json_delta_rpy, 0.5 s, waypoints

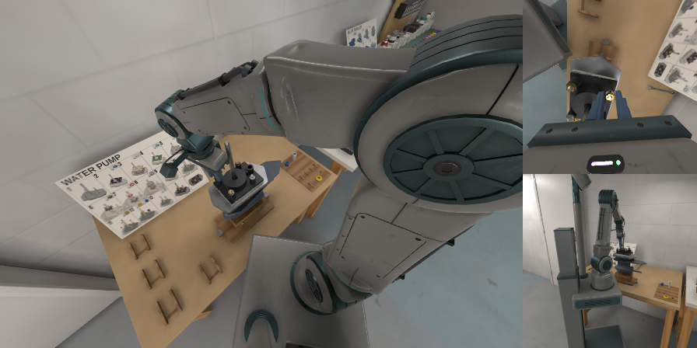R 267 341 313, 9 -4 -100, 35 94 0, 19. Base. Head 9 55. Camera -5 161 739, 57 9 -82, 15 -99 0

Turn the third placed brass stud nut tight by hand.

{"arm": {"position": {"x": 0.5, "y": 0.2, "z": 0.1}, "rotation": {"roll": 0.0, "pitch": 0.0, "yaw": -53.2}, "grip": 0.09}, "base": {"forward": -0.2, "left": 0.0, "turn_left": 0.1}}
